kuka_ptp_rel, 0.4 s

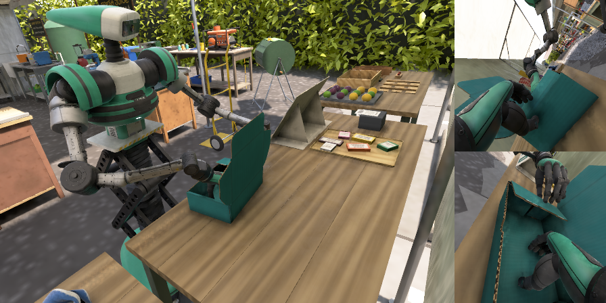R joints 37 30 -50 93 56 -58 -23, 479 -38 17, 1 0 -100, 47 88 1, 64, tips 13 6 125, 20 84 126, 4 87 125, -13 85 122, -28 89 109. L joints 32 32 -28 66 125 -77 -116, 502 123 85, 24 -72 -65, 22 70 -68, 38, tips 14 -25 123, 20 -77 125, 4 -79 124, -12 -85 121, -27 -84 111. Torso joints 288. Base. Camera 944 -681 618, -49 74 -46, 86 51 -9

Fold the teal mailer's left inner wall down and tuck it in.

R: PTP_REL {A1 0.07, A2 -0.14, A3 -0.11, A4 0.05, A5 -0.27, A6 -0.10, A7 0.26}
R: GRIP(49.2)
R: SET_thumb({thumb_x 1.0, thumb_y 0.8, thumb_z -1.0})
R: SET_index({index_x 0.9, index_y 0.3, index_z -1.5})
R: SET_middle({middle_x -0.1, middle_y -2.3, middle_z 0.2})
L: PTP_REL {A1 -1.50, A2 4.98, A3 -3.16, A4 11.75, A5 -9.69, A6 11.20, A7 9.45}
L: GRIP(51.3)
L: SET_thumb({thumb_x -1.4, thumb_y 9.2, thumb_z 3.0})
L: SET_index({index_x 0.2, index_y -3.4, index_z 0.6})
L: SET_middle({middle_x 0.0, middle_y -1.1, middle_z 0.8})
L: SET_ring({ring_x 0.0, ring_y 4.4, ring_z 0.0})
L: SET_little({little_x -0.3, little_y 1.6, little_z 0.1})
SET_base({forward 0.0, left -0.3, turn_left -0.08})
